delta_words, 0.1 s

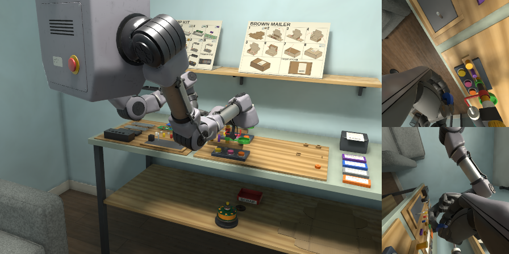R 106 429 1376, -11 64 76, -86 -45 25, 7, tips 15 35 125, 21 56 126, 5 57 125, -12 43 56, -28 40 51. L 102 434 1394, 87 33 -36, 42 -88 21, 25, tips 15 -27 124, 22 -67 125, 5 -67 125, -12 -42 57, -27 -39 52. Base. Camera 1377, 1 30 95, 100 -2 0

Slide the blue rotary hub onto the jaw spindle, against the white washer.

R right 0 open 2t500498500i500501500m500501500r500500500l500500500 L right 0 close 15t501485496i499507498m500509497r500499499l500500500 B500500500
